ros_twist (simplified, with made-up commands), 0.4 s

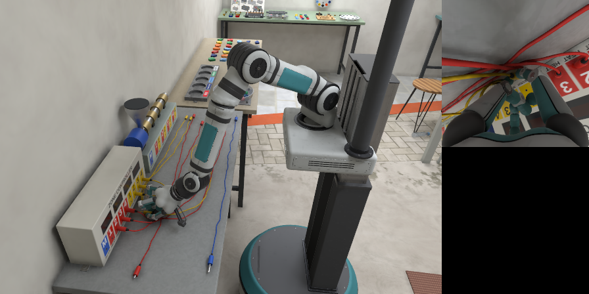R 639 280 17, 72 -5 -69, 69 -4 72, 38, tips 0 28 100, 13 -4 148, 16 22 107, -17 21 107, -11 -4 148. Base. Camera 290 1096 872, 9 -82 -56, -99 -11 0

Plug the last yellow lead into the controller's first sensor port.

twist: {linear: {x: 0.000, y: 0.000, z: 0.000}, angular: {x: 0.00, y: 0.00, z: 0.00}}
gripper: {position: 0.038}
thumb: {thumb_x: 0.000, thumb_y: 0.000, thumb_z: 0.000}
index: {index_x: -0.004, index_y: -0.005, index_z: -0.006}
middle: {middle_x: 0.000, middle_y: 0.000, middle_z: 0.000}
ring: {ring_x: 0.000, ring_y: 0.000, ring_z: 0.000}
little: {little_x: -0.023, little_y: -0.009, little_z: 0.007}
cmd_vel: {linear: {x: 0.000, y: 0.000}, angular: {z: 0.000}}
